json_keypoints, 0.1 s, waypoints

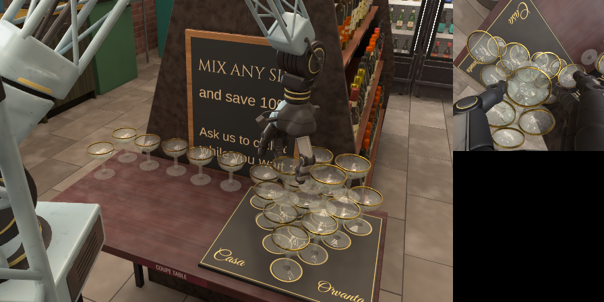R 518 -476 215, 1 0 -100, 91 42 1, 79, tips 0 -53 175, 30 95 176, 0 49 178, -30 102 174. Base. Camera -348 -346 721, 88 3 -48, 4 -100 2
{"arm": {"points": [517.2, -476.1, 334.6, 473.6, -497.0, 214.2, 563.2, -455.8, 215.0], "thumb": [0.0, -52.6, 175.5], "index": [30.3, 95.0, 176.3], "middle": [0.0, 49.3, 178.1], "ring": [-30.3, 101.7, 174.1]}, "base": [0.0, 0.0, 0.000]}

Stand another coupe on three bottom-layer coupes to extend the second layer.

{"arm": {"points": [517.9, -475.3, 334.3, 480.2, -494.2, 214.3, 556.7, -458.8, 214.2], "thumb": [0.0, -47.1, 175.5], "index": [30.3, 95.7, 175.8], "middle": [0.0, 40.8, 177.6], "ring": [-30.3, 105.2, 172.1]}, "base": [0.6, 0.0, -0.001]}
